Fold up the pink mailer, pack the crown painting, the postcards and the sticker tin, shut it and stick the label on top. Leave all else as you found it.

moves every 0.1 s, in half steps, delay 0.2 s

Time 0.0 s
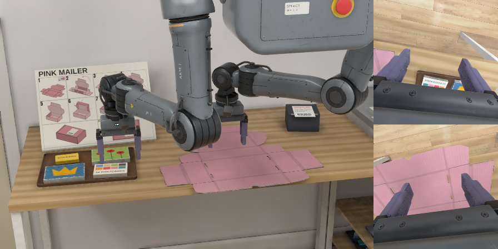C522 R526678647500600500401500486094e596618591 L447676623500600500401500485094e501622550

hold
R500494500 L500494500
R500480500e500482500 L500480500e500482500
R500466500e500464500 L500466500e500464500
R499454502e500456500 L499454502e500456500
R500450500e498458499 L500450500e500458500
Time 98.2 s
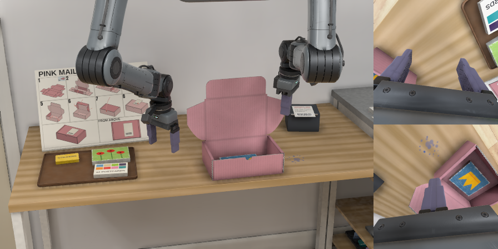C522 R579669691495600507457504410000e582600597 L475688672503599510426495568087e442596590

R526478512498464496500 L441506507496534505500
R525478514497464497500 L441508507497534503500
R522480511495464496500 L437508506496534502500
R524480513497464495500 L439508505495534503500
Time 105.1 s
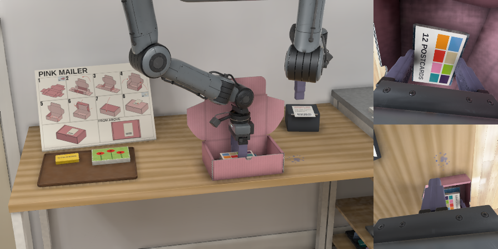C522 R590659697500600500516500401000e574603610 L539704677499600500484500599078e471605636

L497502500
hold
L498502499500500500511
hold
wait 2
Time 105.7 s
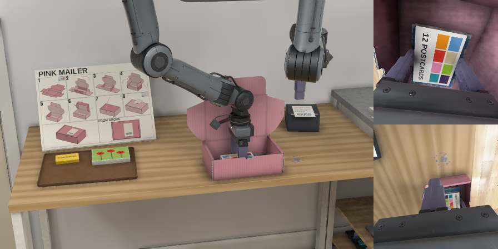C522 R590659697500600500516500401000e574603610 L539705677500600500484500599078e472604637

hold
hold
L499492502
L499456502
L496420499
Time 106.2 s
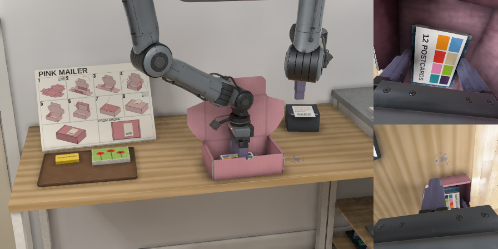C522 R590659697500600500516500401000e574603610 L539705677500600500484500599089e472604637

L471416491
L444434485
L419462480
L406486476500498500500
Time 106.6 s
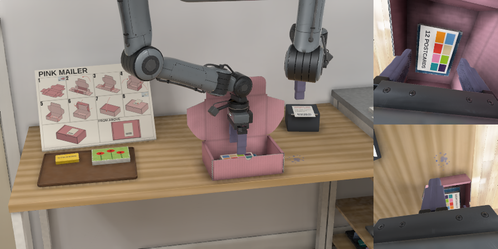C522 R591659697500600500516500401000e574603610 L536691677500600500484500599089e464606631

L401496474
L399500475
L401502485
L400502495e462482443
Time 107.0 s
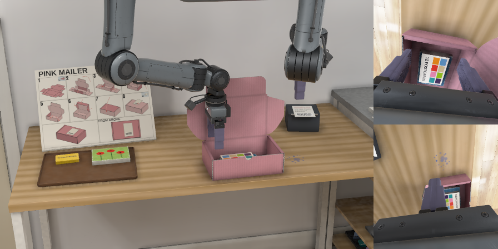C522 R590659697500600500516500401000e574603610 L516686672500600500483500599089e447605620

L400504508e477484448
L403506516e486488461
L404504528e496492475
L404504533e505496483
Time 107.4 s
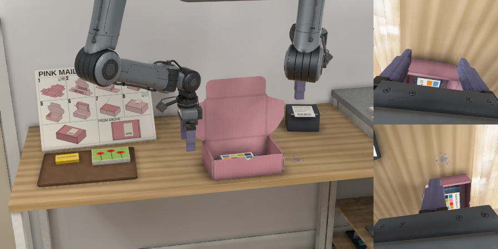C522 R590659697500600500516500401000e574603610 L494687671500600500483500599089e438601607

L404506533e507500492
L406506532500498500500e506502502
L404506533
L404506533
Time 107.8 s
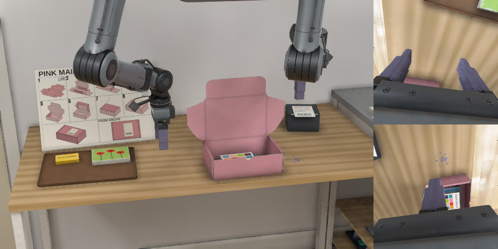C522 R590659697500600500516500401000e574603610 L472688678500600500483500599089e438600603

L406504534
L406504534
L406504534
L404504533
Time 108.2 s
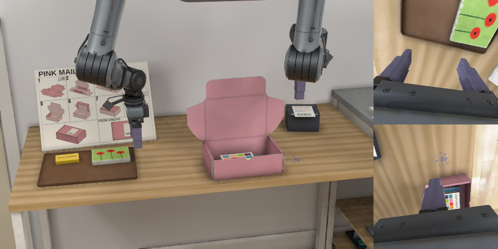C522 R590659697500600500516500401000e574603610 L451689685500600500483500598089e438600607

L404506533
L404506533e473496546
L404506530
L406508529500498500500
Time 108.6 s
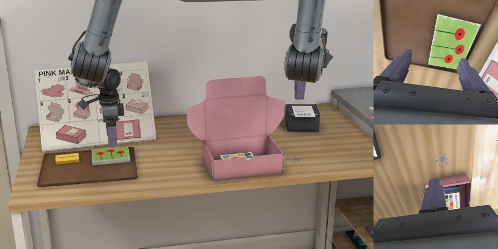C522 R590659697500600500516500401000e574603610 L430690693500600500483500598089e432600616

L404518522
L406528513
L411542499
L421546490
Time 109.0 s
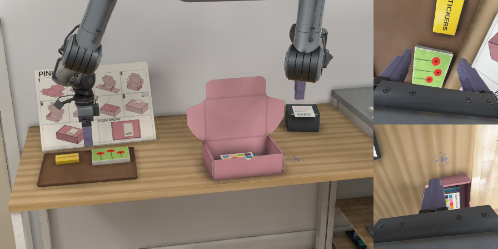C522 R590659697500600500516500401000e574603610 L408693699500600500482500598089e424597627

L453530490
hold
hold
L500500500
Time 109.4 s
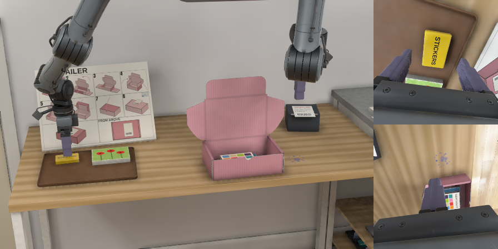C522 R590659697500600500516500401000e574603610 L392701698500600500482500598089e418593636

hold
L500502500499500502497
L498516499500498500500
L497528497500496500500
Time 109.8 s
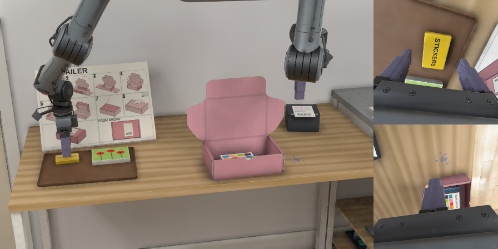C522 R590659697500600500516500401000e574603610 L392701698500600500482500598089e418593636

L497532497500496500500
L498530499500498500497
L500518500
L500504500500500500497
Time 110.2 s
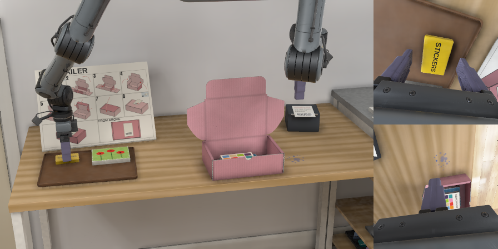C522 R590659697500600500516500401000e574603610 L391707698500600500480500598086e419593640

hold
L500500497500500500497
hold
L500500500500500500497
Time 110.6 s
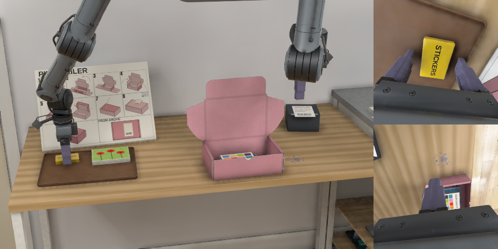C522 R590659697500600500516500401000e574603610 L391709698500600500480500598080e419593642

hold
L500500500500500500497
hold
L500500500500500500497
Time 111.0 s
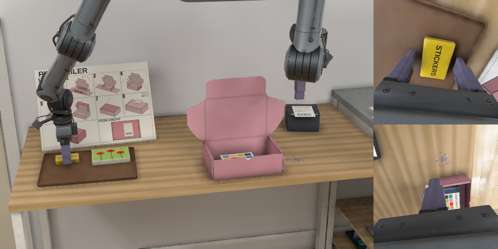C522 R590659697500600500516500401000e574603610 L391709698500600500480500598074e419593642

hold
L500500500500500500497
hold
L500500500500500500497
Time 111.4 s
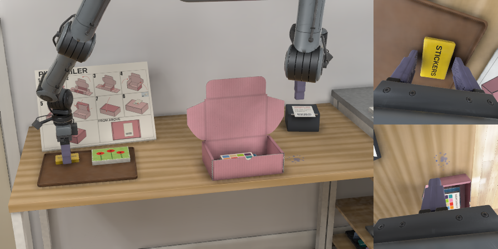C522 R590659697500600500516500401000e574603610 L391709698500600500480500598068e419593642

hold
L500500500500500500497
hold
L500500500500500500497
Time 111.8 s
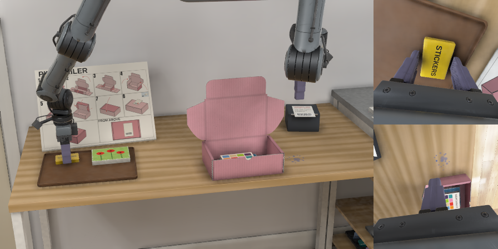C522 R590659697500600500516500401000e574603610 L391709698500600500480500598062e419593642

hold
L500500500500500500497
hold
L500500500500500500497
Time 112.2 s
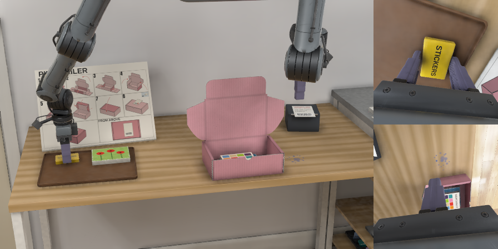C522 R590659697500600500516500401000e574603610 L391709698500600500480500598056e419593642

hold
L502500501500500500497
hold
L500496500500500500497
L500486500
L500470500
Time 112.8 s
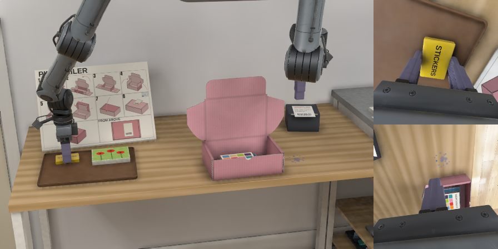C522 R590659697500600500516500401000e574603610 L391709698500600500480500598051e419593642

L500444500e494504452
L498434499e494504452
L497460500
L499488502
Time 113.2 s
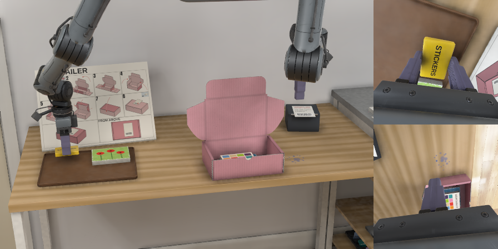C522 R590659697500600500516500401000e574603610 L391699698500600500480500598051e418594636

L502498501500500500500
hold
hold
L537478488
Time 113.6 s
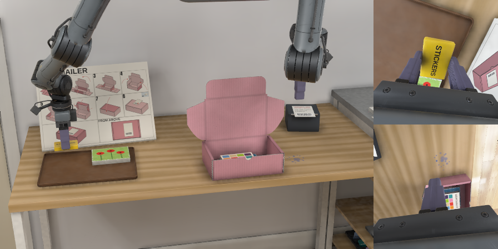C522 R590659697500600500516500401000e574604610 L391696698500600500480500598051e418594632

L575456472
L592458461500502500500
L594466466e547518437
L596478470e550516446
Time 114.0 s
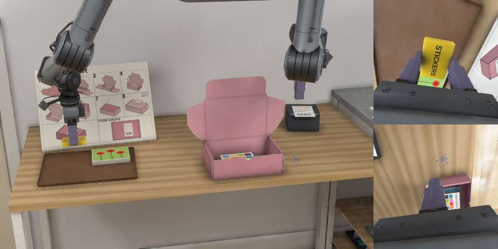C522 R590659697500600500516500401000e574604610 L399691695500600500480500598051e420596625

L601492466498502499500e546512450
L603498465
L601500466
L600500468
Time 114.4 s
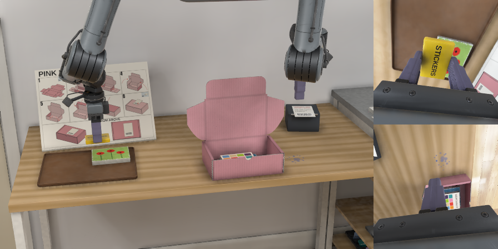C522 R590659697500600500516500401000e574603610 L421686687500600500481500598051e430599611

L601500466500502500500
L600500468
L598500467
L598500467501502498500
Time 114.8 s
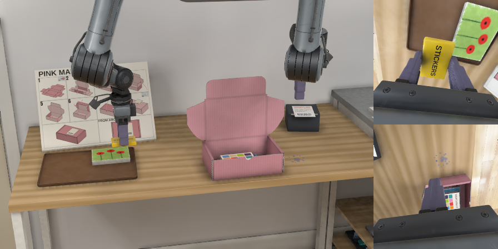C522 R590659697500600500516500401000e574603610 L446686678499600500482500598051e436598601

L598500467
L599500469
L602498475
L604498485500502500500
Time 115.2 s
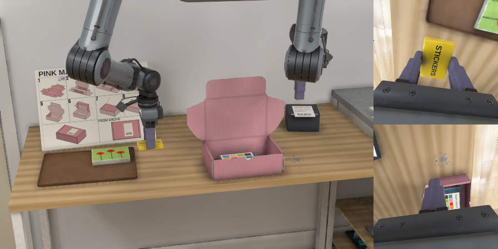C522 R590659697500600500516500401000e574603610 L468686671500600500483500598051e435596597

L603500495
L604500509
L605500517
L603500522
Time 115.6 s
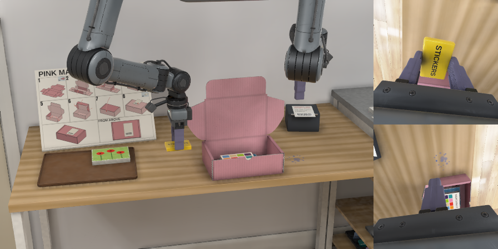C522 R590659697500600500516500401000e574603610 L491686668499600500483500599051e435599604

L603500522
L603500522
L603500522
L602506520
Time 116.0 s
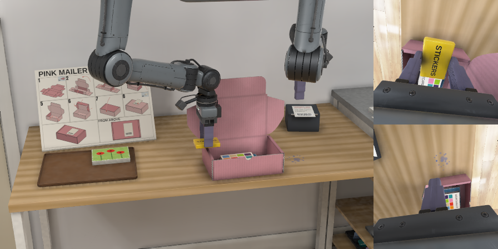C522 R590659697500600500516500401000e574603610 L515686673500600500483500599051e446604617

L595518519
L565550514
L532578506
L508568499
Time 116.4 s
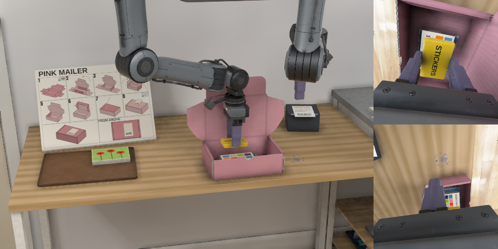C522 R590659697500600500516500401000e574603610 L536689677500600500484500599051e462606629

L501540498
L497518500
hold
L498504499
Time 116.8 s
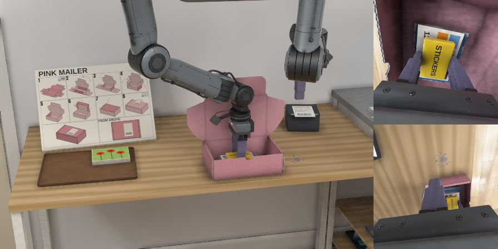C522 R590659697500600500516500401000e574603610 L539702677500600500483500599052e470605635

hold
L498504499500502500513
hold
L498504499500500500500
L498502499
hold
